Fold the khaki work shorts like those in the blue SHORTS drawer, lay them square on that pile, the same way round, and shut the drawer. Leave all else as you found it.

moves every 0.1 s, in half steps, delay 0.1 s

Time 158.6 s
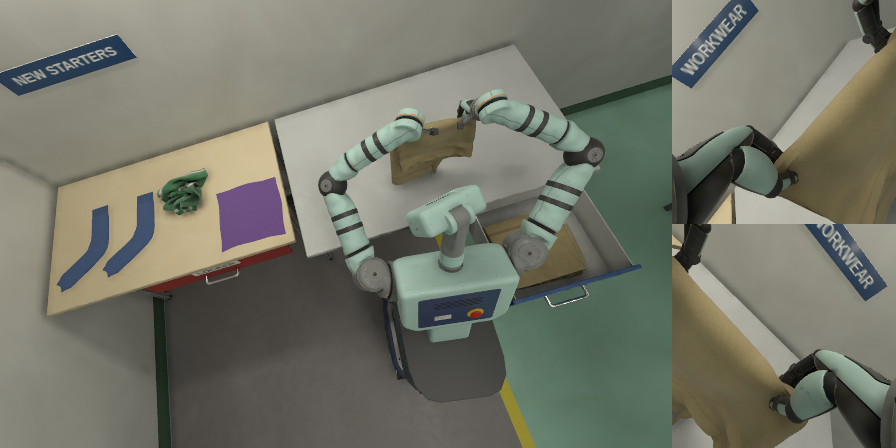C567 R573727429500600502485498599003t512532604i518547605m504549605e642709378 L524727421500600502512502401002t513466603i515451605m504451605e467721374

hold
L499494497
hold
Rm500489495
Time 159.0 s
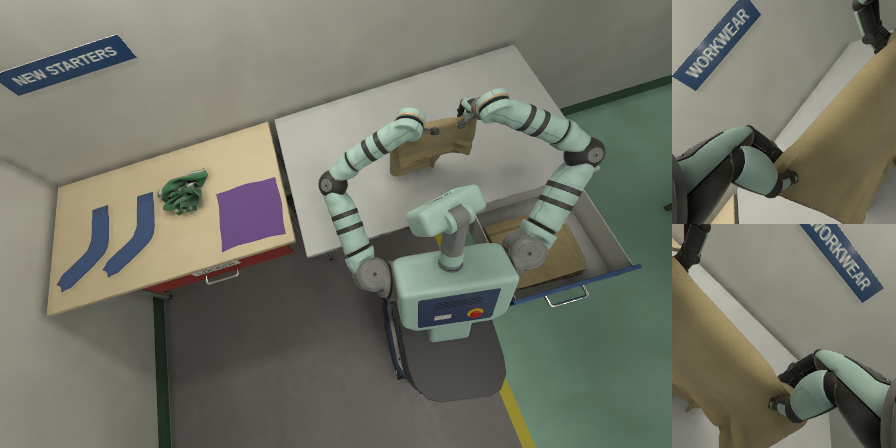C567 R573726429500600502485498599003t513532604i520547605m504549605e642709377 L524726421499600504512504401002t513466603i515451605m504451605e467720374

hold
hold
hold
hold
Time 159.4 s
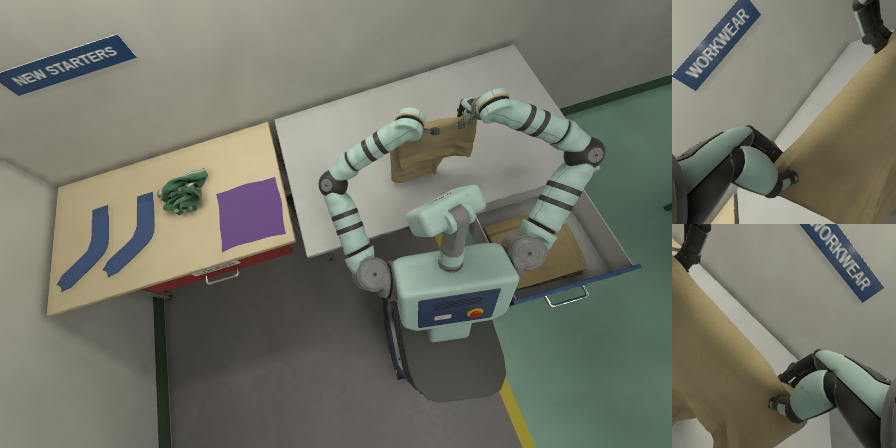C567 R573726429500600502485498599003t513532604i520547605m503549605e642709378 L524726421499600503512504401002t513466603i515451605m504451605e467720374

hold
hold
hold
hold
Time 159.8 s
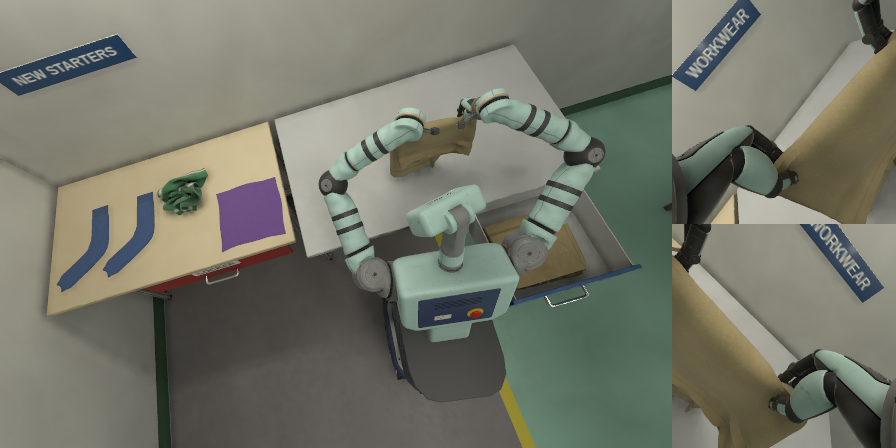C567 R573726429500600502485498599003t513532604i520547605m503549605e642709378 L524726421499600503512504401002t513466603i515451605m504451605e467720374

hold
hold
hold
hold
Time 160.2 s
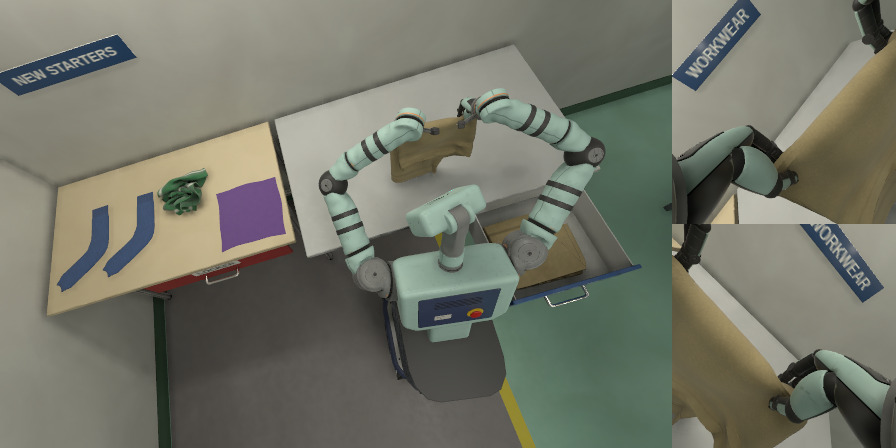C567 R573726429500600502485498599003t513532604i520547605m503549605e642709378 L524726421499600503512504401002t513466603i515451605m504451605e467720374

hold
hold
hold
hold
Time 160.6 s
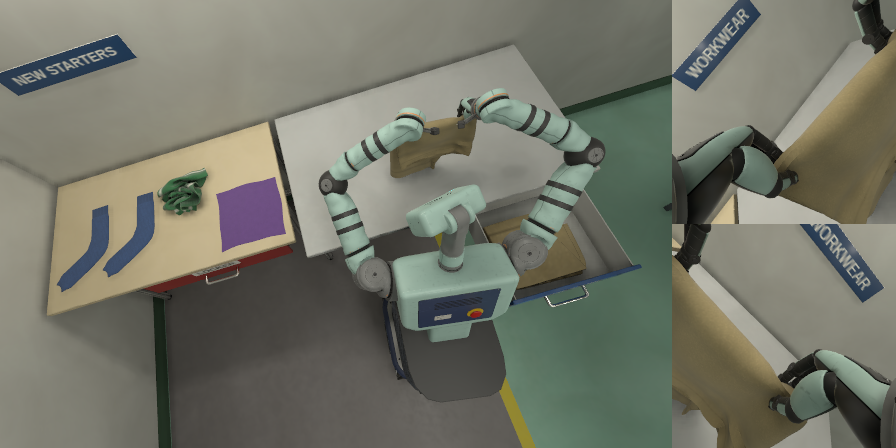C567 R573726429500600502485498599003t513532604i520547605m503549605e642709378 L524726421499600503512504401002t513466603i515451605m504451605e467720374

hold
hold
hold
hold
